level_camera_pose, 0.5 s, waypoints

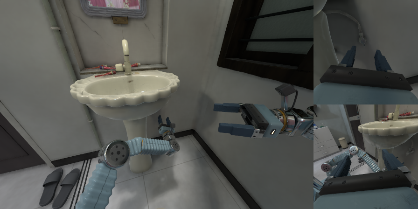R 201 203 272, -95 11 30, 29 -4 95, 94. L 49 477 613, -15 -18 97, 88 42 22, 57. Camera 980, 0 51 86, 100 0 0
R550551318405511530529496595094 L512619403485482597588542522057

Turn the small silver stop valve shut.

R550551318405511530529495596094 L509620412478481596590532528057
